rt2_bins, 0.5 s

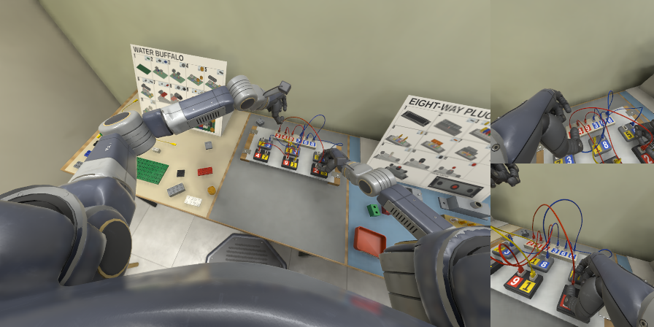R 473 -259 61, 17 46 -87, 97 -21 8, 1, tips 18 34 106, 19 55 108, 6 45 63, -10 43 56, -22 42 51. L 576 -95 206, -6 -53 -85, -98 21 -6, 18, tips 17 -24 106, 17 -70 107, 6 -43 74, -10 -40 66, -21 -39 60. Base. Camera 100 5 669, 49 5 -87, 9 -100 0

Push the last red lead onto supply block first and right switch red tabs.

0 128 128 125 129 127 129 255 127 128 129 128 128 128 128 128 128 128 128 128 128 128 128 128 128 128 128 128 128 207 128 128 128 128 128 128 128 128 128 128 128 128 128 128 128 128 128 128
